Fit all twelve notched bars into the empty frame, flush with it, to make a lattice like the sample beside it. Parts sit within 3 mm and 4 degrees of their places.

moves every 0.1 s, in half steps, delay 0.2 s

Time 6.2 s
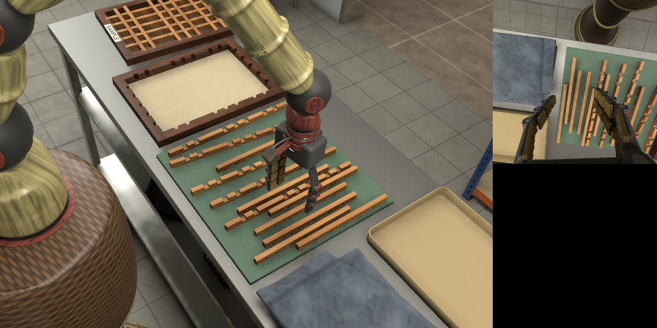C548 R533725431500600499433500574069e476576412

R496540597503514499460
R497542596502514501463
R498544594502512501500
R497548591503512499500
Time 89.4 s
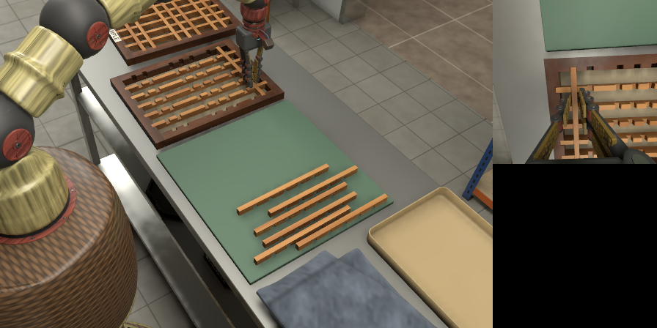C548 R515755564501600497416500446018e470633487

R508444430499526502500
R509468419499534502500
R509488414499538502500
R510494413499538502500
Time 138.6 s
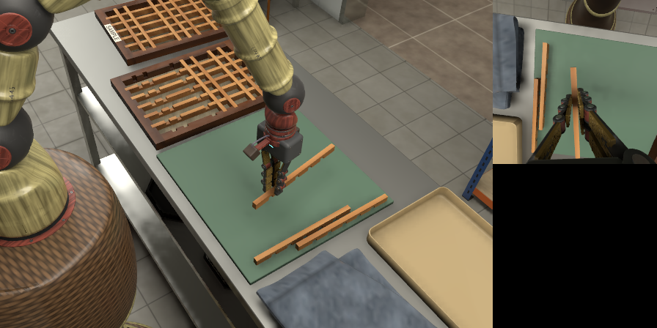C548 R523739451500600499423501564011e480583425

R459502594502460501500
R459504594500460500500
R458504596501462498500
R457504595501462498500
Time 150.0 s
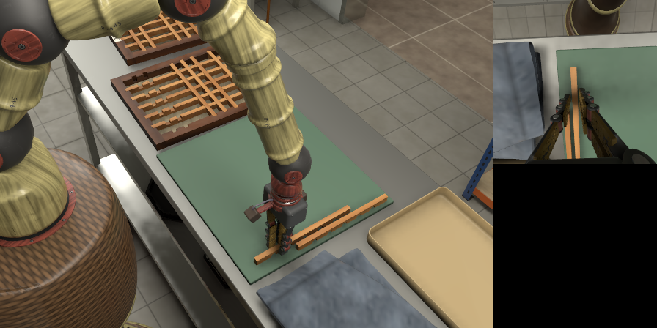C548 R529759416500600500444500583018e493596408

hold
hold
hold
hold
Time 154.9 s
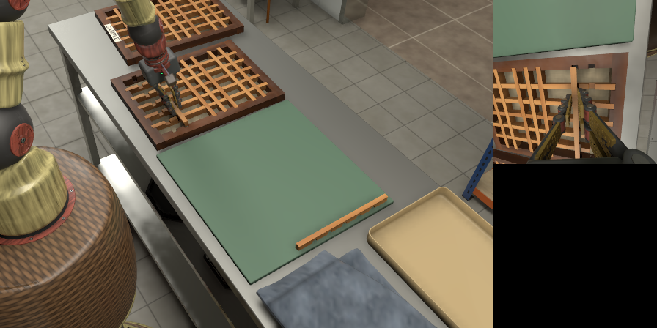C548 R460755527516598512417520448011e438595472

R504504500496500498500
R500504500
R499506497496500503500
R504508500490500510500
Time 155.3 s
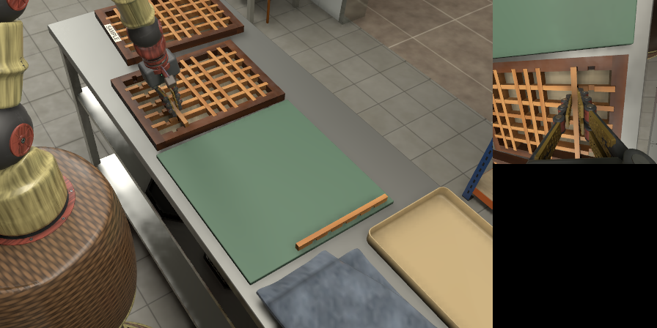C548 R460756527518598511417521448011e438595472

R510510503485500519500
R512512504485500524500
R510510503486502522500
R505508503489502512500
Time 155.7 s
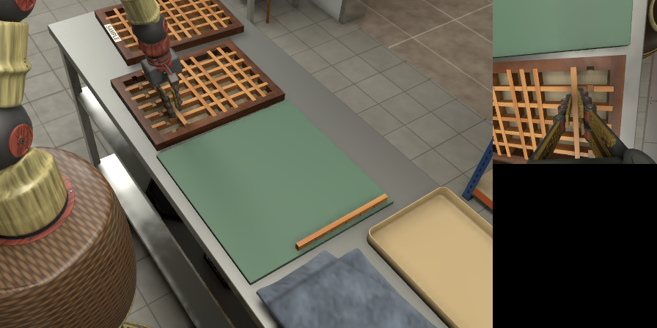C548 R460757527509600504416509446011e443597477

R504506502492500502500
hold
hold
hold
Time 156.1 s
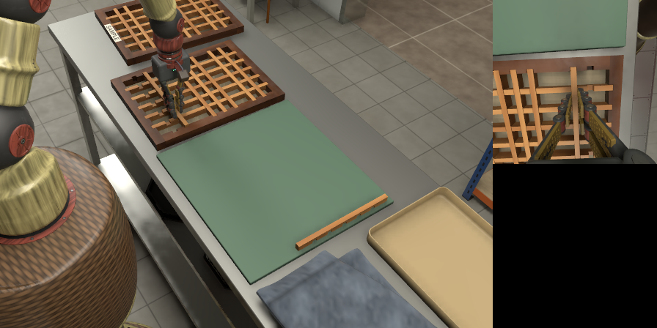C548 R460758527501600496415499447011e445599479

R504504500500500500510
R504504502500500500507
hold
hold
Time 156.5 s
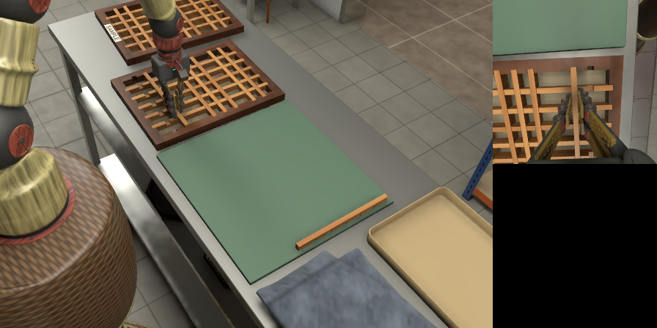C548 R460758527502600497416499447011e445599479

hold
hold
R503492499
R503470499
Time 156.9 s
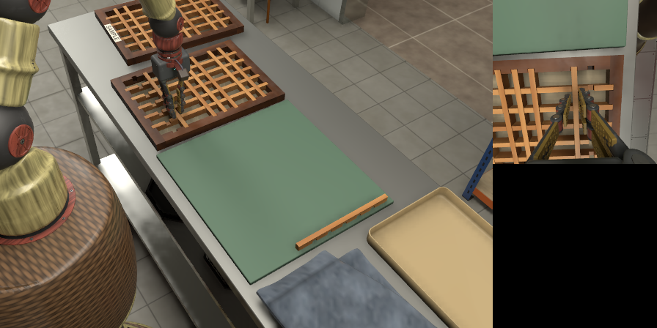C548 R460758528502600497416500447018e445599479

R513446489500504500500
R533430468500512500500
R555434448499522502500
R571454434499530502500
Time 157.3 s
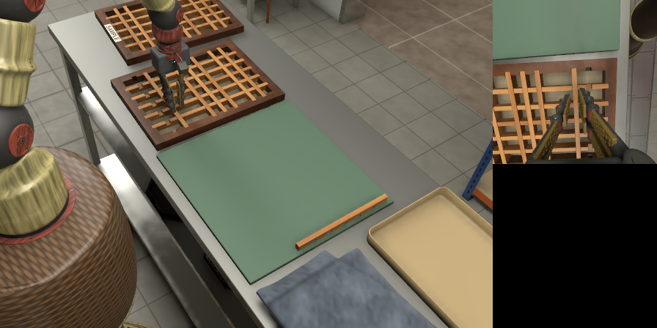C548 R463747524502600497413500450018e445591472

R579478424499536502500
R581494420499538502500
R582502419497538501500
R582504419498538499500
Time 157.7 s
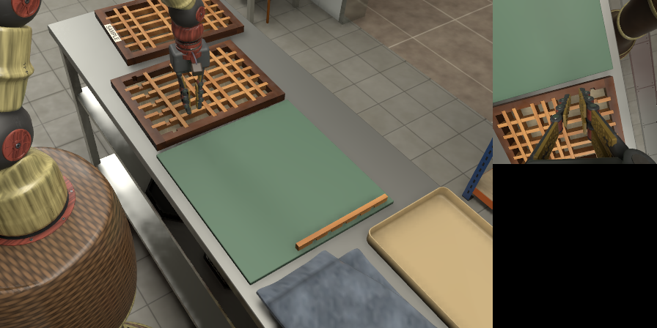C548 R478740509500600497404499473018e453584461

R582504417498538499500
R582504417498538499500
R583504420498540499500
R583504420498540499500
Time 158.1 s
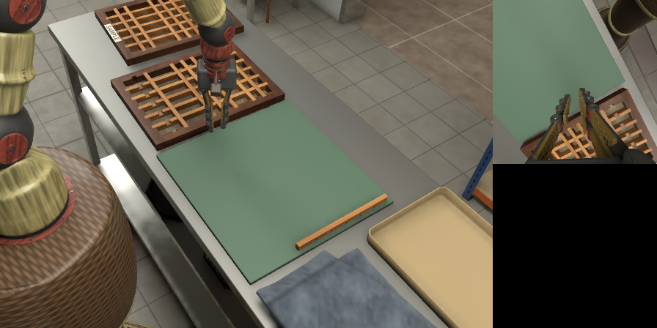C548 R495740491499600497400499501018e464584451

R583504420498538499500
R582504417500538500500
R582504417501538498500
R582506419499538497500
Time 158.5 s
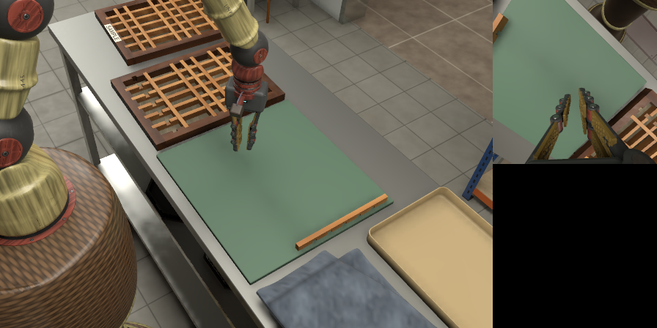C548 R512739473498600498405498530018e474584440

R583506420499538497500
R583504420499538497500
R583504420499538497500
R582508419498538499500
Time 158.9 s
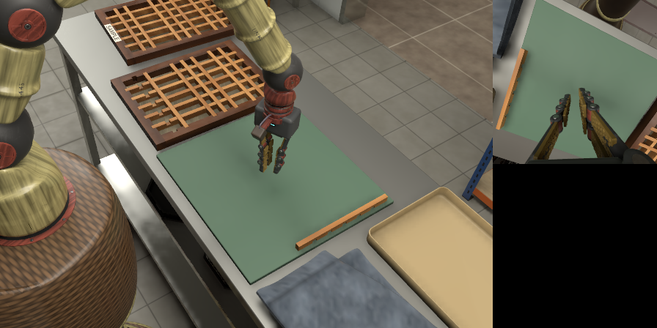C548 R530740456499600500417499556018e483587429

R582510419498538499500
R582514419499538497500
R575520427499532497500
R565530437498522499500
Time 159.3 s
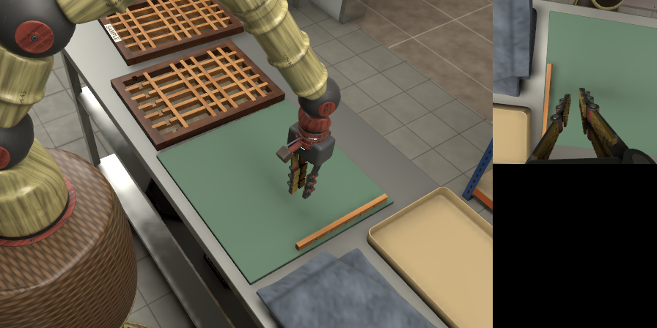C548 R548741436499600500438499579018e492592419

R548536456498514499500
R528538477
R513528493
hold
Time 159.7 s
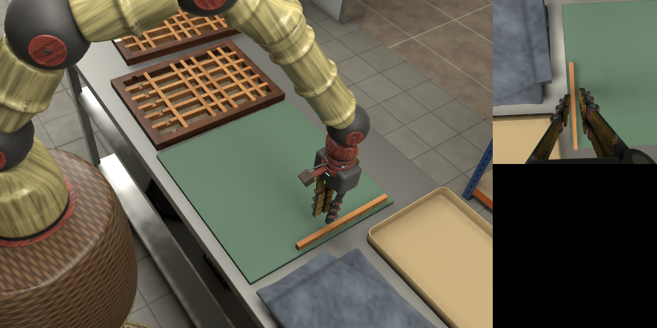C548 R556748427499600500446499584018e499599413

R504506500
hold
hold
hold
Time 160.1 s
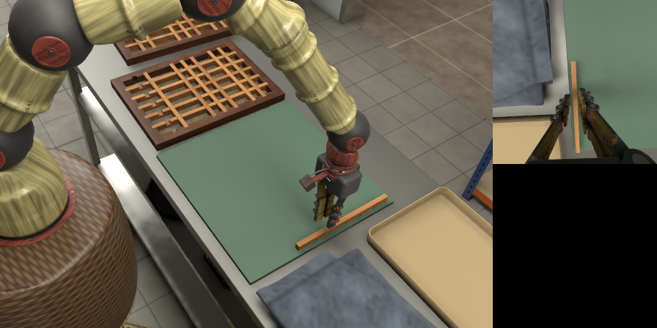C548 R556748427500600500445500584018e499600413

R504504502
R504506502
R504506502
hold
hold
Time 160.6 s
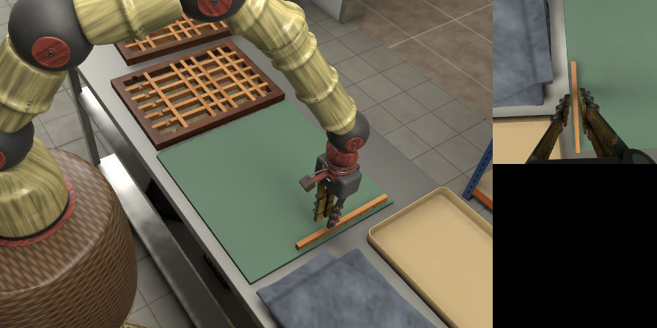C548 R556749428500600500445500584018e499600413

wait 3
R496524495
R490542490
R488546489
R498532495
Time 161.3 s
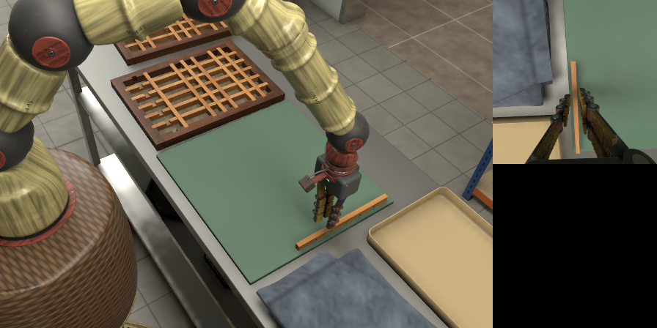C548 R555752427500600500445500584018e500602413

R501524498
R504520500
R504514502
hold
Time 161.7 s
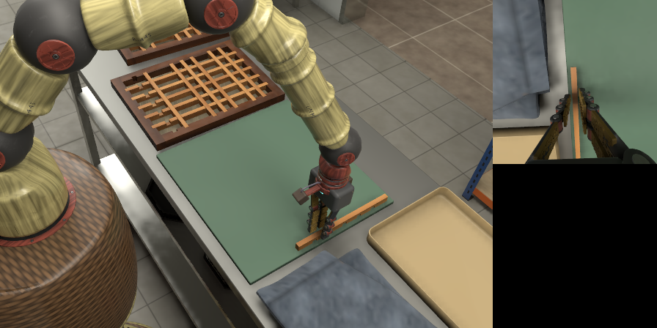C548 R554758426500600500445500584018e502605413

hold
R503504499500500500482
hold
R504504500
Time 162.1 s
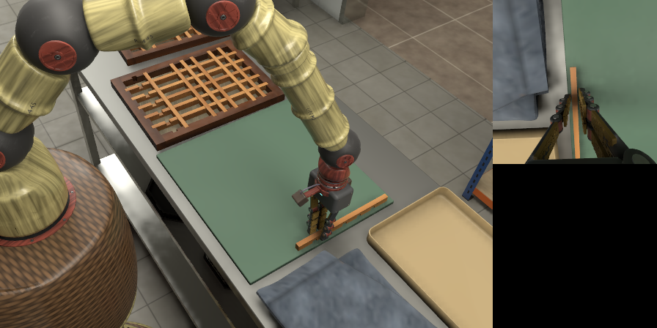C548 R554758426500600500445500584018e502606413

hold
hold
hold
hold
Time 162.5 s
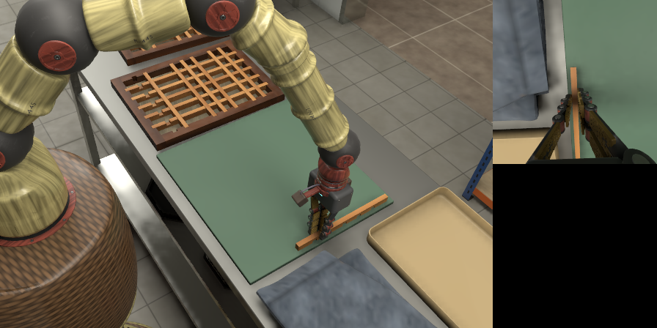C548 R554758426500600500445500584012e502606413

hold
hold
hold
R504482500
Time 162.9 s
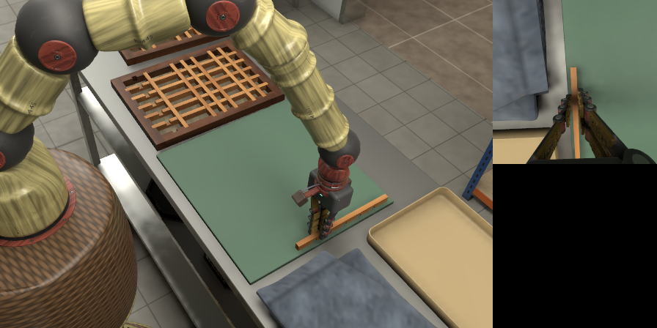C548 R554758426500600500445500584011e502606413

R501458503500498500500
R490434515500494500500
R472426531499488502500
R455436551499478502500
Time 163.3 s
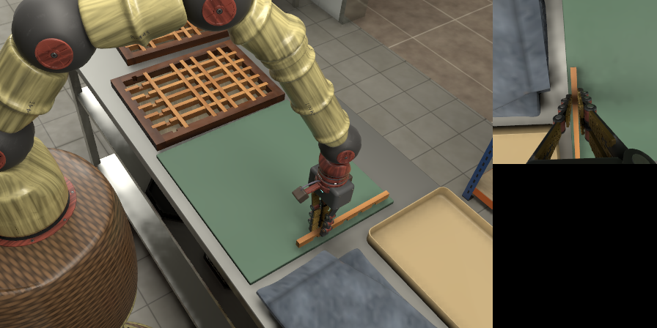C548 R553752426500600500444500583011e498599413

R440460566499468502500
R431480574501464503500
R427492577501464503500
R426498576502466501500
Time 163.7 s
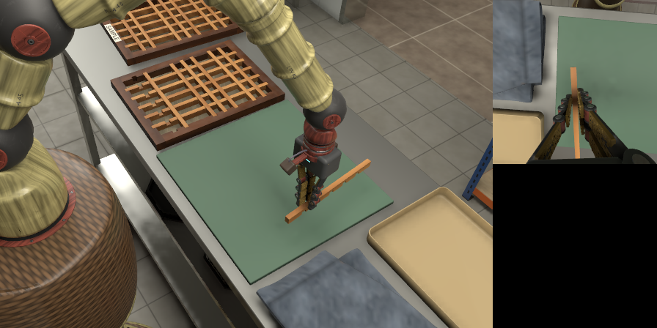C548 R542739438501600499430501571011e487588420

R426502576502466501500
R426504576501464503500
R426504576501464503500
R427504579502466501500
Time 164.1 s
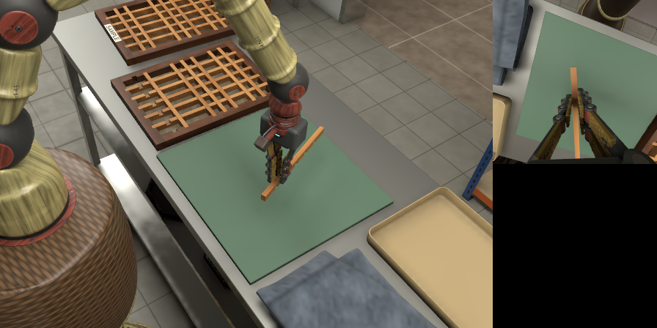C548 R522738456500600499412501547011e478583430

R425504578503466499500
R425504578501464498500
R425502578499464497500
R425502578501464494500
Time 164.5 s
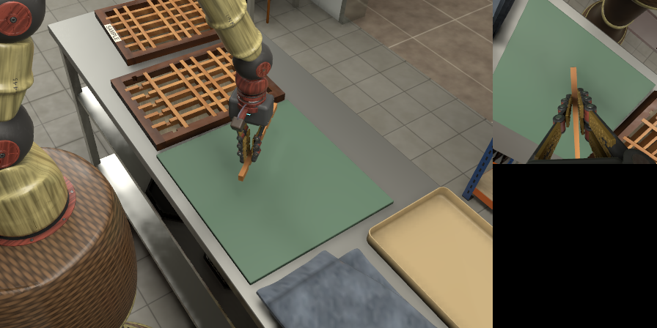C548 R507738470501600499403502526011e468581439

R423504577502466492500
R423504577502466492500
R423504577504464493500
R425502578504464493500
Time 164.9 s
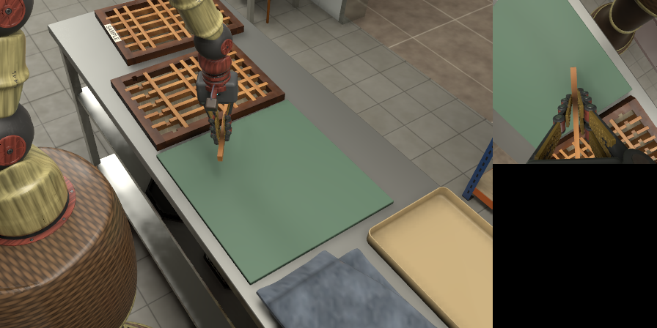C548 R490738487508600500400508500011e456579449

R426502576504464493500
R426506576504464493500
R424512575506466494500
R426518576506466494500
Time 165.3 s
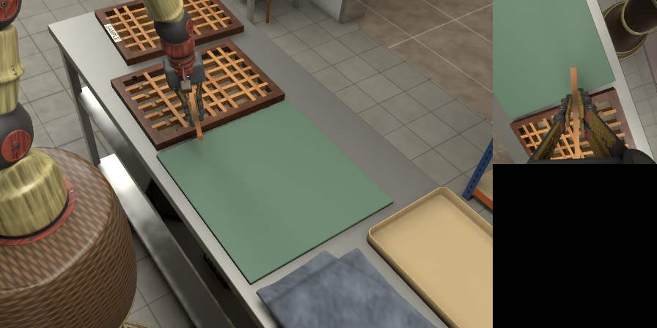C548 R471739505515599505406515470011e443579456

R430526572505466496500
R444538559503476499500
R460548545504486502500
R481548524
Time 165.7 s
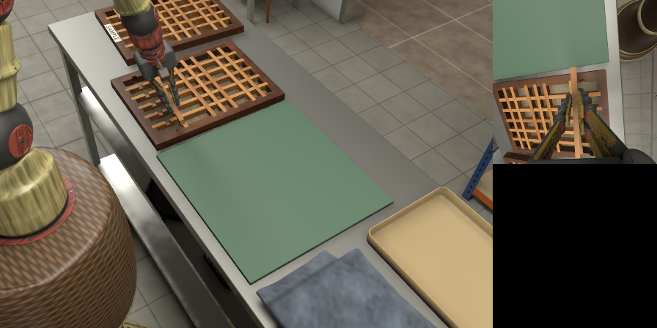C548 R456743518517598510415520451011e434584464

R497536510
R504520502
hold
hold
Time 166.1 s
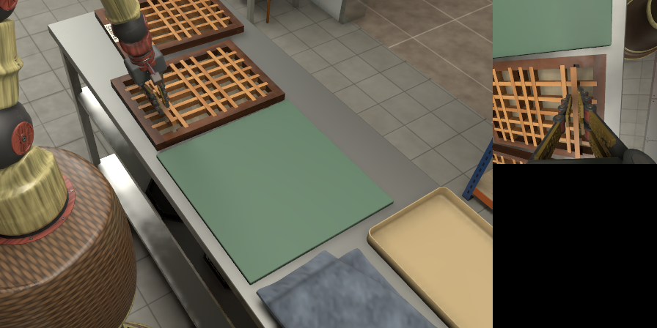C548 R452751523516598512417520448011e433590469

hold
R505502503
hold
hold
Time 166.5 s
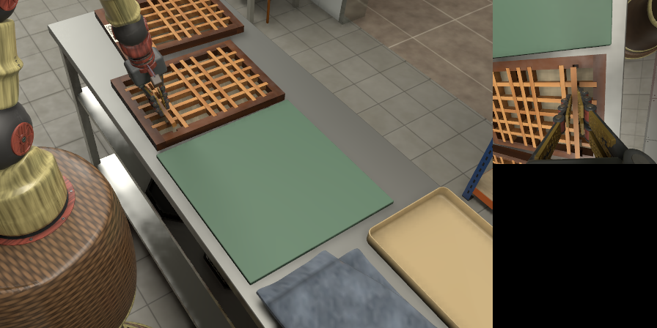C548 R452751522516598512417520448011e433590469

hold
R505512498
R507520499
R506520501
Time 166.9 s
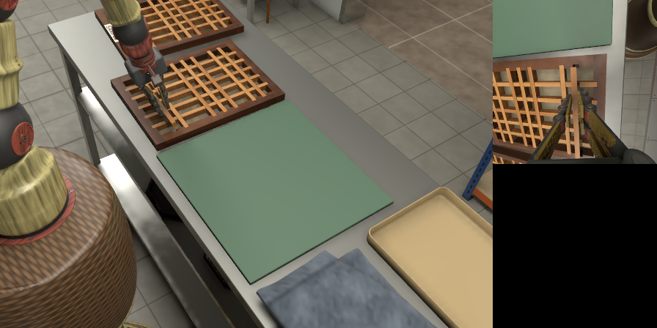C548 R452752522516598512417520448011e433591469

R506514501
R505510496
R506506494498498499500
hold
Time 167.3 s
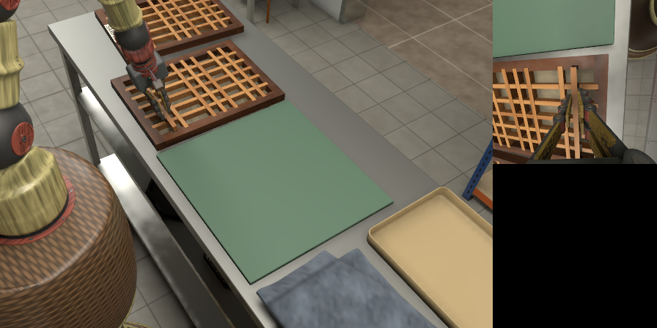C548 R452755522516598512417520448011e434593470

R504504500497500501500
R503506499
R501506498497500501500
R503508499491500509500
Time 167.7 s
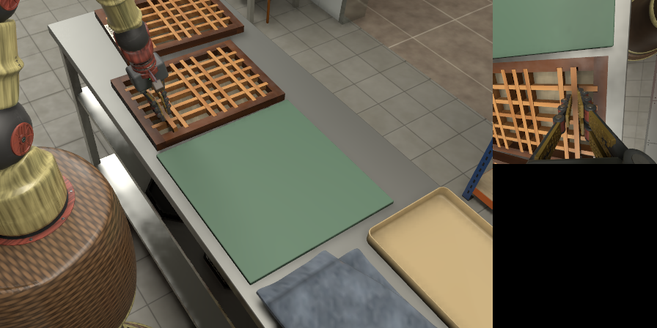C548 R452755522517598511417520448011e434593470

R508510502486500518500
R512514504483500523500
R511512506483500523500
R507508504488500514500
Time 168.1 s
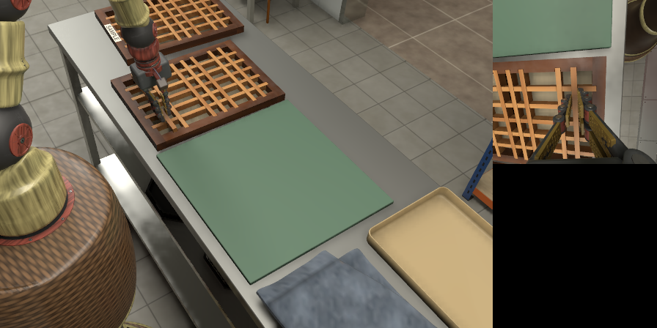C548 R453757522507600503416507446011e439594476

R504506502494500503500
hold
hold
hold
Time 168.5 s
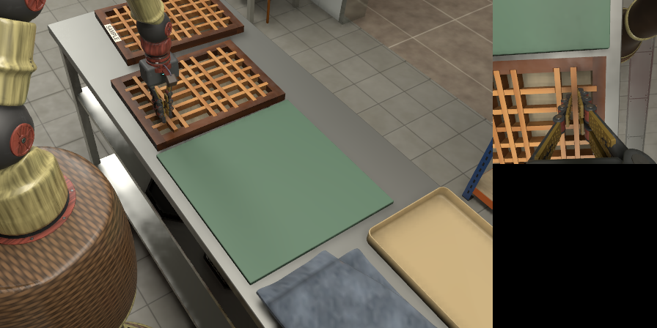C548 R453758522501600497416499446011e441596478

R505504503500500500510
R504504502500500500507
hold
hold
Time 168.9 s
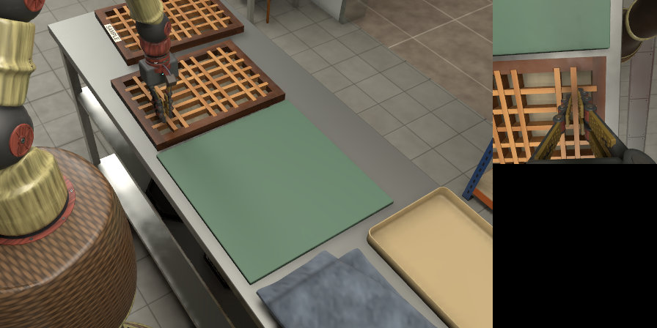C548 R453758522502600497416500446011e441596478

R504502500
hold
hold
R503498499
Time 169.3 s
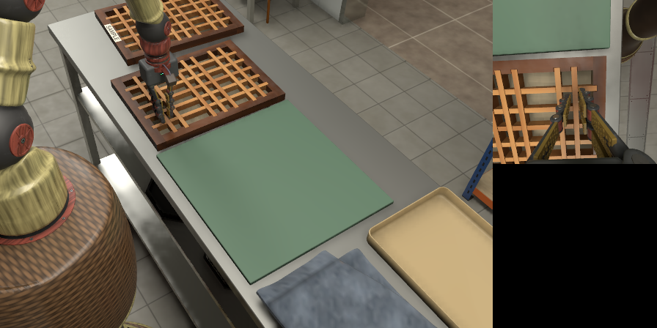C548 R453758522502600497416500446018e441596478

R503492499499500502540
R507480504500500500540
R512468507500500500540
R519456510502500501540
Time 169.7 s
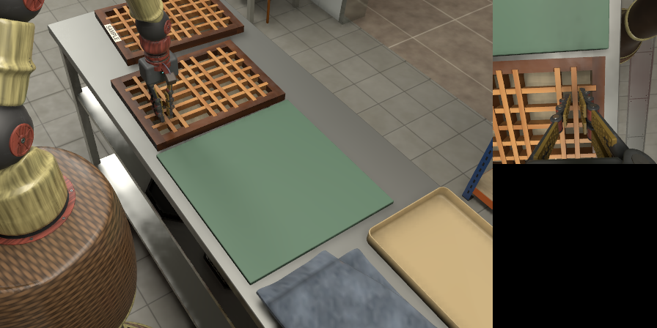C548 R454754523502600497416500446021e441594477

R527450512501500503540
R533446515501500503540
R536444521502500501540
R540442523502500501540
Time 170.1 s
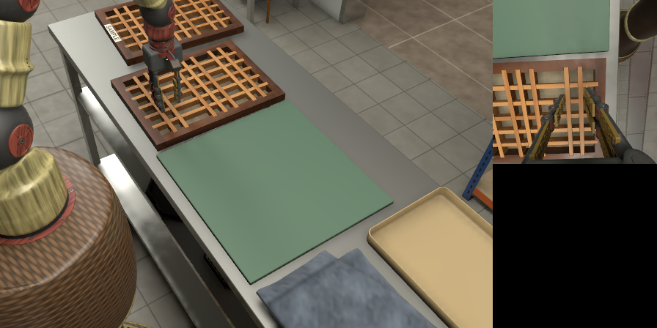C548 R458744525501600498416500446050e442588472

R541440524500500500540
R541444522499500502540
R539448521501500503540
R535456519502502501540
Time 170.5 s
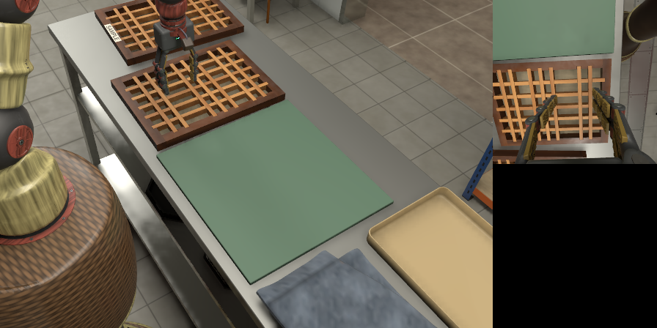C548 R466731530500600499416500446086e444583467

R530462516500500500538
R521474511500500500500
R516484508
R509494505
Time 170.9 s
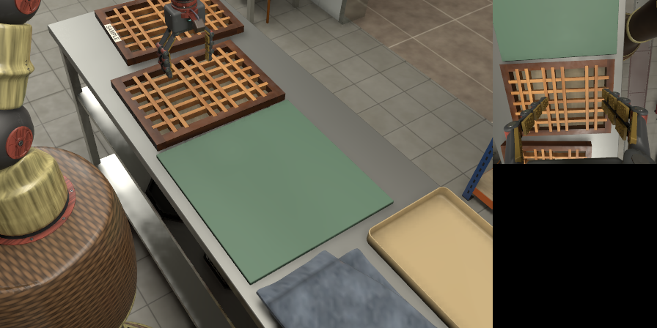C548 R472721534500600500415500447125e445580465

hold
R504504500
hold
hold
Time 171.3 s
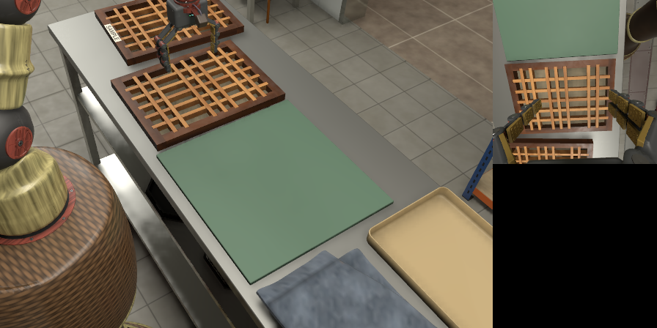C548 R472721534500600500415500447132e445580465

hold
hold
hold
hold
